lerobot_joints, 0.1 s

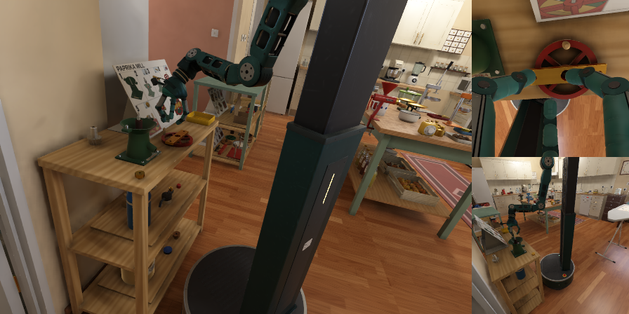R joints -10 8 87 42 -84 98, 442 141 104, 8 5 -100, -1 -100 -5, 44, tips 0 -30 152, 26 15 153, -27 15 152. Torso joints 829. Base. Camera -400 632 438, 62 -66 -43, -67 -73 15
{"j1.pos": -9.6, "j2.pos": 8.5, "j3.pos": 86.7, "j4.pos": 41.8, "j5.pos": -83.7, "j6.pos": 98.1, "grip.pos": 30, "thumb_x.pos": 0.0, "thumb_y.pos": -29.9, "thumb_z.pos": 152.3, "index_x.pos": 26.4, "index_y.pos": 15.2, "index_z.pos": 152.5, "middle_x.pos": -26.6, "middle_y.pos": 15.4, "middle_z.pos": 152.3, "t1.pos": 829.0, "forward.pos": 0.0, "left.pos": 0.0, "turn_left.pos": 0.0}

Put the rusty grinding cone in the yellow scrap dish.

{"j1.pos": -14.1, "j2.pos": 3.3, "j3.pos": 100.4, "j4.pos": 41.5, "j5.pos": -79.3, "j6.pos": 109.0, "grip.pos": 26, "thumb_x.pos": 0.0, "thumb_y.pos": -26.8, "thumb_z.pos": 151.4, "index_x.pos": 22.4, "index_y.pos": 12.8, "index_z.pos": 151.2, "middle_x.pos": -23.7, "middle_y.pos": 13.6, "middle_z.pos": 151.5, "t1.pos": 829.0, "forward.pos": 0.1, "left.pos": 0.0, "turn_left.pos": 0.0}
